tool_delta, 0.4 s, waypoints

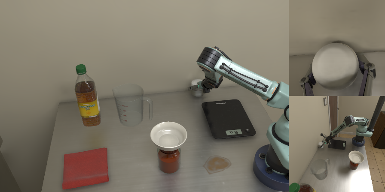R 194 854 1119, -21 67 71, 96 0 28, 61. Camera 1765, -3 62 78, 100 5 0

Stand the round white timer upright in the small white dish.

R510405386516500486485
